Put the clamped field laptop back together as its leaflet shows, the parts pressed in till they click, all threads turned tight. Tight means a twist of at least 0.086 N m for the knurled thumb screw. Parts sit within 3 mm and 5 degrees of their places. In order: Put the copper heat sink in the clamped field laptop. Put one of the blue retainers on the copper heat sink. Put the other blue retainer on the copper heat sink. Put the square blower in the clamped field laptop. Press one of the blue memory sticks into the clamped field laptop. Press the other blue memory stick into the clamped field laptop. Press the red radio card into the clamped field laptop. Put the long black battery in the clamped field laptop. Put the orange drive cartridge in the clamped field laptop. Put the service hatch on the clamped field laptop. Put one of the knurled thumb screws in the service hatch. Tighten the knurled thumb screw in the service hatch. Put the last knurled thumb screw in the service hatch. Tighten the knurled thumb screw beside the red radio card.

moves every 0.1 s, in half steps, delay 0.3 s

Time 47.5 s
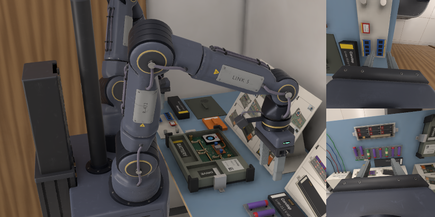C526 R563653462500600500476500597060e491564449 L488697639500600500403500476035e465569613

hold
hold
hold
L500498497
hold
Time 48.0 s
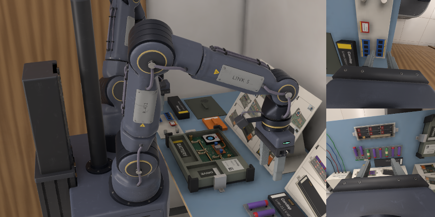C526 R563653462500600500476500597060e491564449 L489697639500600500403500476035e465569613

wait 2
L497514500
L497530500
L498536499
L498532499
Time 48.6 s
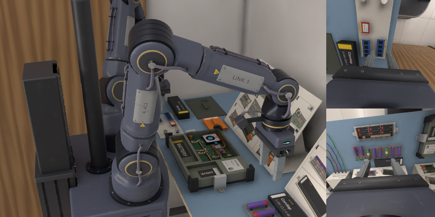C526 R563653462500600500476500597060e491564449 L489697639500600500403500476035e466569613

L498526499
L497520500
L498510499
L498504499
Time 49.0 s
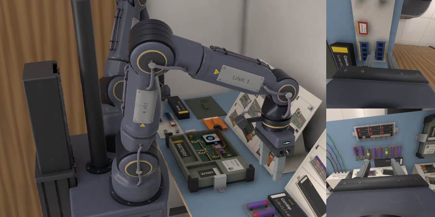C526 R563653462500600500476500597060e491564449 L489705639500600500403500476035e472573618

hold
hold
L499500502500500500465
hold
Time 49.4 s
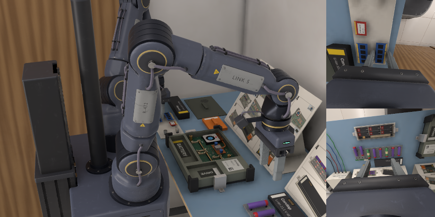C526 R562653462500600500476500597060e491564449 L489707639500600500403500476035e473574619

L498498499
hold
hold
hold
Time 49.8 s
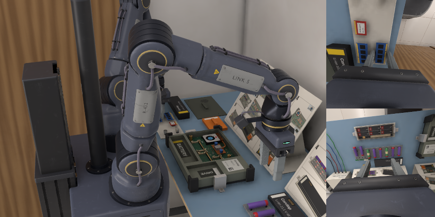C526 R563653462500600500476500597060e491564449 L489707639500600500403500476029e473574619

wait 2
L498472499
L500442497500502500500
L505422488500522500500
L512420476500544500500
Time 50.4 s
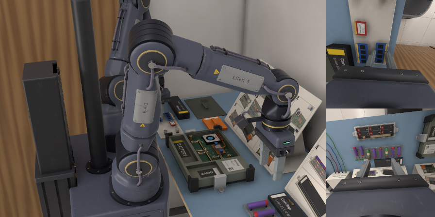C526 R563653462500600500476500597060e491564449 L489705639500600500403500476029e472573618

L526440457500562500500
L535464441500572500500
L539480436500580500500
L536488439498580499500
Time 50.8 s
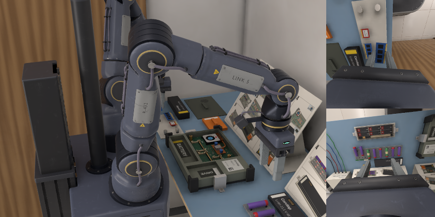C526 R562653462500600500476500597060e491564449 L492690634500600500400500504029e458566608

L535494443497580500500
L533494446500580500500
L531496448500578500500
L529496448500580500500
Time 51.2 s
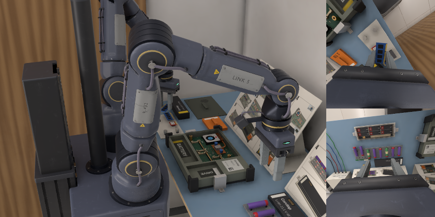C526 R563653462500600500476500597060e491564449 L500687621500600500420500559029e456565606

L529498448498580499500
L530500449498578499500
L532500451500578500500
L532500451500580500500
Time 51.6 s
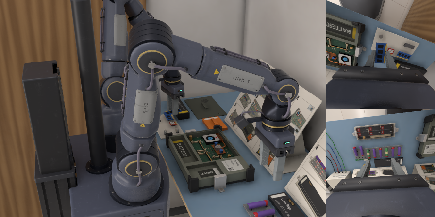C526 R563653462500600500476500597060e491564449 L507686610500600500466500594029e460565606

L530500449500578500500
L529502448500578500500
L531502445498578499500
L533504444498580499500e543512508
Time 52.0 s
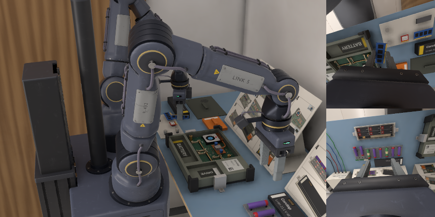C526 R563653462500600500476500597060e491564449 L514687599500600500525500597029e466566606

L537508442500580500500e552516507
L538514438500578500500e561520500
L538526438498572499500
L531536445498562499500
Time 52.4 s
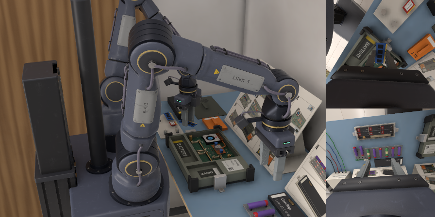C526 R563653462500600500476500597060e491564449 L522688586499600500579500561029e476568607

L520542467500542500500
L507542485500522500500
L498526499498506499500
L496508502
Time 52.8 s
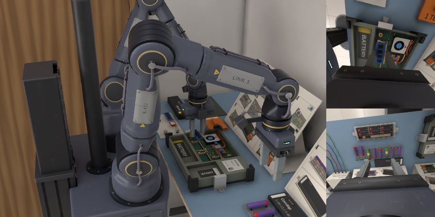C526 R563653462500600500476500597060e491565449 L528695576499600500596501527029e491574605

hold
hold
hold
hold
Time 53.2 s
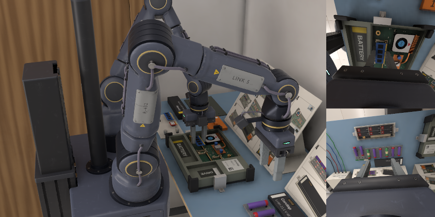C526 R563653462500600500476500597060e491565449 L528699576500600500597500525029e494576605

L497510500
L497520500500502500500
L498522499
L500518500
L499512502
hold
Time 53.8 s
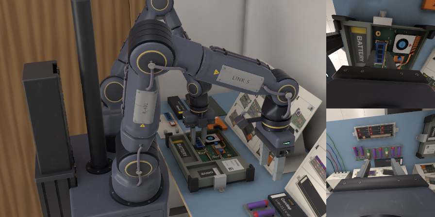C526 R563653462500600500476500597060e491565449 L528702576499600500597501524029e497577604

L498502499
hold
hold
L497502500500500500510
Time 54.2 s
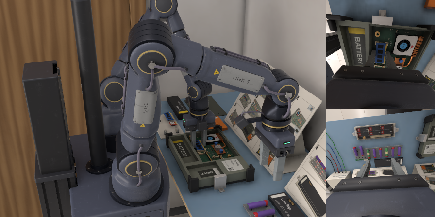C526 R562653462500600500476500597060e491564449 L528704576500600500597500524029e498578604

L497502500500500500506
hold
hold
hold
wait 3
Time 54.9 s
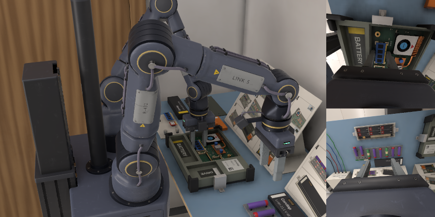C526 R563653462500600500476500597060e491565449 L528704576500600500597500524035e498578604

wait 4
L496490502
L496482502
L494484500
L493490499
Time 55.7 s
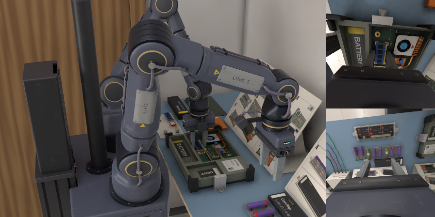C526 R563653462500600500476500597060e491565449 L528703576500600500597500524034e498578604

hold
hold
L494496498499500502474
hold
hold
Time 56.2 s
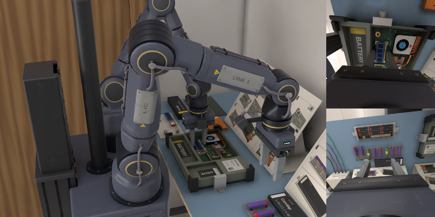C526 R563653462500600500476500597060e491565449 L528702576500600500597500524034e496577604

hold
hold
L499500502
hold
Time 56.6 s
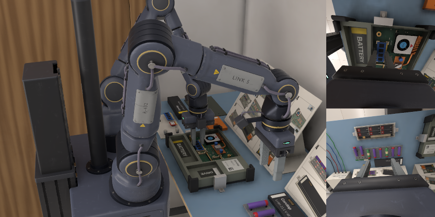C526 R562653462500600500476500597060e491564449 L527701576500600500597500524007e496576604

L499504502
L497508500
L497512500
L498514499
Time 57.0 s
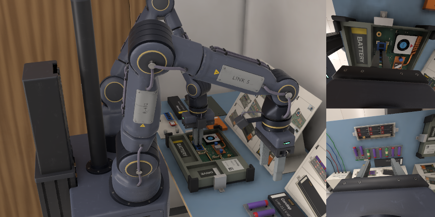C526 R563653462500600500476500597060e491565449 L527701576500600500597500524006e496577604

L498518499
L498520499500500500500
L498520499
hold
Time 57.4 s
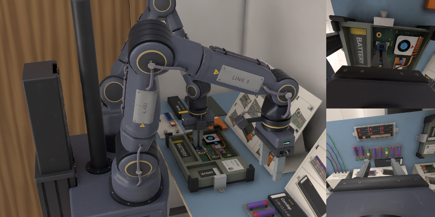C526 R562653462500600500476500597060e491564449 L527703576500600500597500524006e497577604

hold
L498494499
L497466503500500500529
L493436515
L483424535
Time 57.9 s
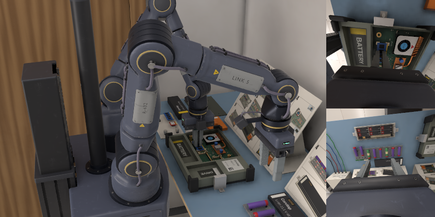C526 R562653462500600500476500597060e491565449 L527703576500600500597500524006e497577604

L471440567
L462464594
L457480608
L455488611
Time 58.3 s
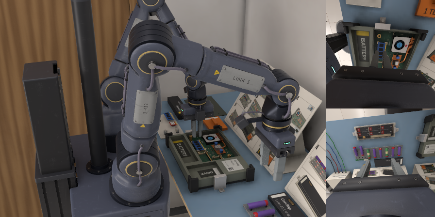C526 R562653462500600501476499597060e491565449 L525690581500600500597500524025e480571608

L455494608
L456498610
L455502611
L457504608
